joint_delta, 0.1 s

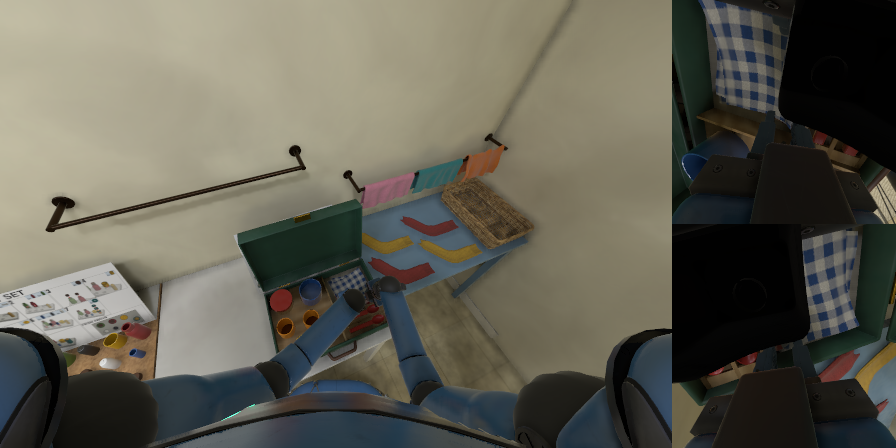R joints -7 -1 84 6 -66 -107, 503 -144 63, 25 13 -96, 89 36 28, 26. L joints -42 9 72 -15 -71 -22, 461 -38 62, 27 7 -96, -89 -37 -27, 26. Torso joints 841. Base. Head 0 50. Camera 152 0 982, 62 0 -78, 0 -100 0

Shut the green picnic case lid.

R504482538500480498500 L490488535501474503500 B500500500 E499500
